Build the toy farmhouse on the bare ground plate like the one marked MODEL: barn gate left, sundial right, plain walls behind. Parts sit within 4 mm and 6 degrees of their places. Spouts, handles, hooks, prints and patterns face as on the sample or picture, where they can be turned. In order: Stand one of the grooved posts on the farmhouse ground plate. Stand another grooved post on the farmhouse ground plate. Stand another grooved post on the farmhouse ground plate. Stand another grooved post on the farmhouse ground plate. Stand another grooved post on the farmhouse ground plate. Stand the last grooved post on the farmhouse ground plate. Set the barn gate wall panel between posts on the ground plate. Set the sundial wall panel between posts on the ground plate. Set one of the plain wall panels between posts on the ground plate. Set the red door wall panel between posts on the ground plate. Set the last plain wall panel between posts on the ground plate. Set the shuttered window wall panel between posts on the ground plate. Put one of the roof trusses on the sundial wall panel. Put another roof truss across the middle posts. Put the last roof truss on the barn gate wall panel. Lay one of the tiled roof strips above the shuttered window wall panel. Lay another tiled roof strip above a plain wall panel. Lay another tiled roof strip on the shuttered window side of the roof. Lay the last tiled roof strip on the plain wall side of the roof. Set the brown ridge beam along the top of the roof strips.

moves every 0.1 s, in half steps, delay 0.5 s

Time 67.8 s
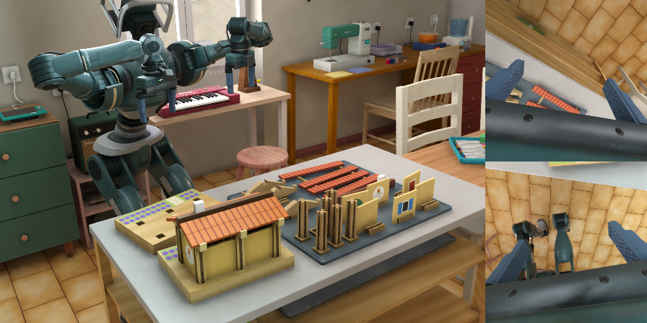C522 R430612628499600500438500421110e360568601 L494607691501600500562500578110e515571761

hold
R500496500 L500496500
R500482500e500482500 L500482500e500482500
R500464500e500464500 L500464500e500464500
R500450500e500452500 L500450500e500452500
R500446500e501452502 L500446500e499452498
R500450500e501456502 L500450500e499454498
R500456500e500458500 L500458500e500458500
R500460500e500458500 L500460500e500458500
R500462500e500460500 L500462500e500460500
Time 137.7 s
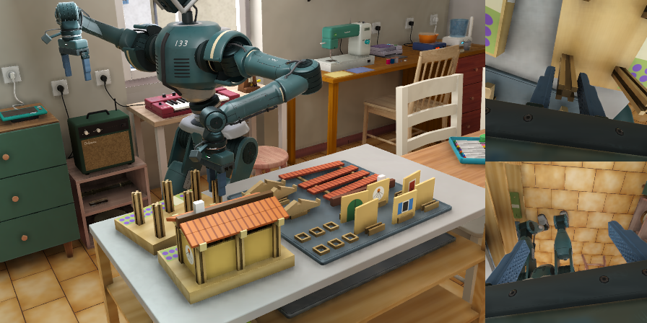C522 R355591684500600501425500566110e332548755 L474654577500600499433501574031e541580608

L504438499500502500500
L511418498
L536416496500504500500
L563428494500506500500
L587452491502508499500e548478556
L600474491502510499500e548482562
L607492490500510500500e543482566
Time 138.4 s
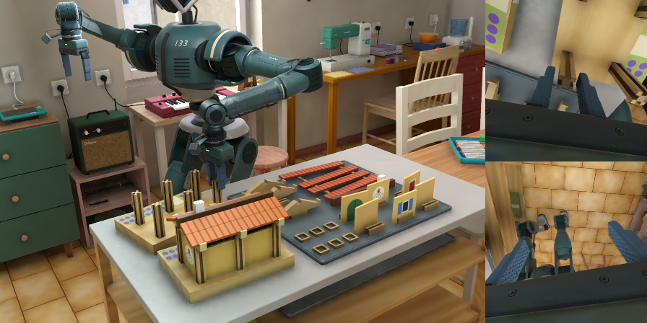C522 R355591684500600501425500566110e332547755 L475644577500600499433501575031e543577610

L607502490500510500500e540484566
L607510490500510500500
L606514488500510500500
L607518490500510500500
L607518490500510500500
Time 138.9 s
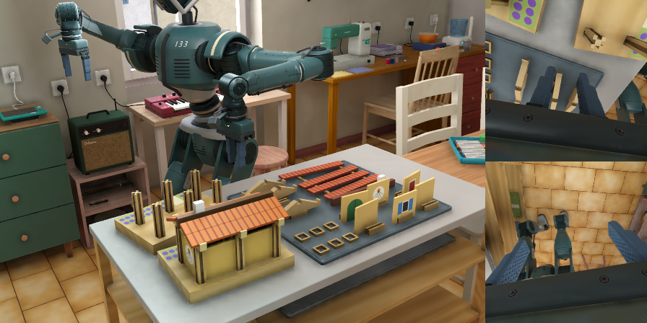C522 R355591684500600501425500566110e332547755 L495630575500600499438501579031e555571624

L606520491499510498500
L606520491499510498500e508500525
L606520488500510500500e507506520
L604520490500510500500
L604522490499510498500
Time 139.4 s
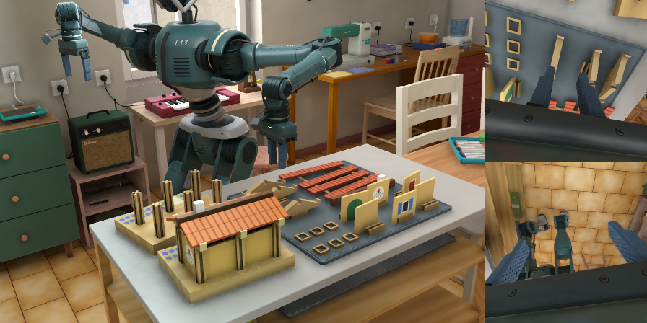C522 R355591684501600501425500566110e332547755 L523634572500600500446500584031e561568638

L601526492500510497500
L592536490500508500500
L579544493500508500500
L551542495
L524534498
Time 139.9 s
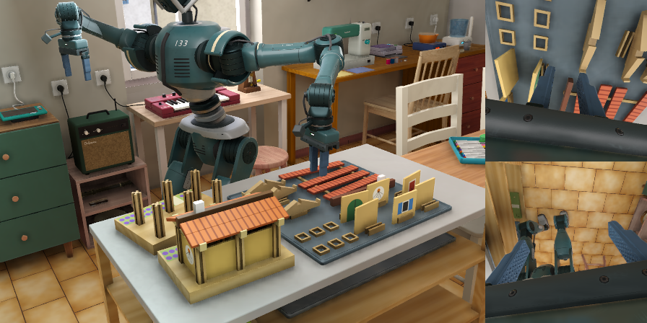C522 R355591684500600501425500566110e332547755 L554640570500600500454500589031e563568643

L507518499e500514497
Le501510502
L500500500
hold
L500502500500500500488
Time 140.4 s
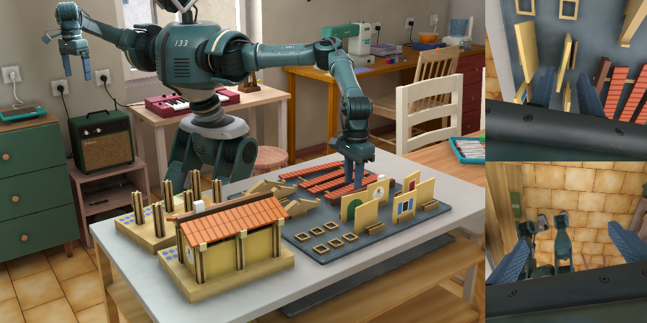C522 R355591684500600501425500566110e332547755 L570649568499600500459500591031e562570639

L500514500
L500528500500500497500
L500542500
L501548502
L501544502
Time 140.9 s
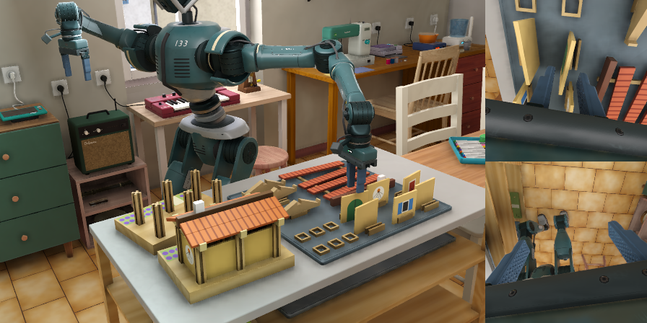C522 R355591684500600501425500566110e332548755 L571650568500600500459500591029e562572639

L500534500
L500520500
hold
hold
hold
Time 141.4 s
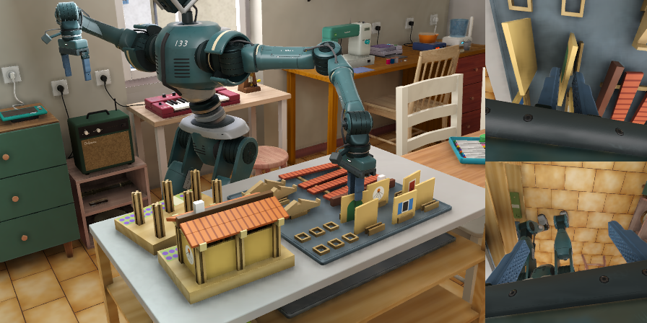C522 R355591684500600501425500566110e332548755 L571659568501600500459500591019e561573636

L500500500500500500481
hold
hold
hold
hold
hold
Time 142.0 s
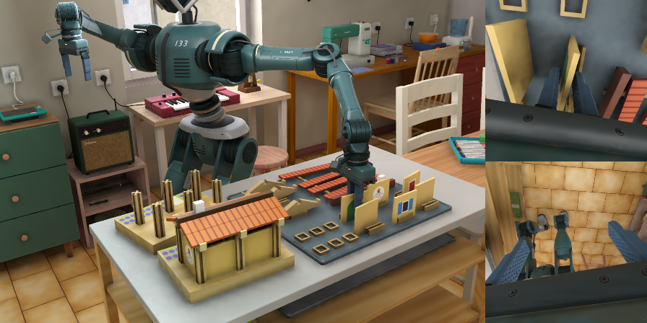C522 R355591684500600501425500566110e332548755 L571663568501600500459500591013e560574635

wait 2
L500484500
L500464500
L497436500
L489416502500504500500e510482531
L466410506500512500500e511484535
L443418510501520502500
